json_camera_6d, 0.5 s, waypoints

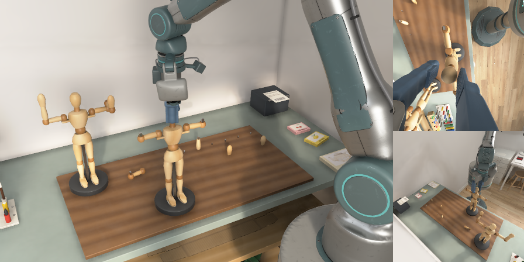R -62 -35 1097, -1 87 50, 2 50 -87, 42. Camera 844, 0 -86 -51
{"arm": {"position": [-0.062, -0.035, 1.097], "rotation": [1.000, -0.003, 0.022, 0.020, 0.495, -0.868], "gripper": 0.042}}

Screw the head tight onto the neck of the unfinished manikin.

{"arm": {"position": [-0.048, -0.041, 1.108], "rotation": [0.432, -0.457, 0.778, 0.902, 0.202, -0.382], "gripper": 0.042}}
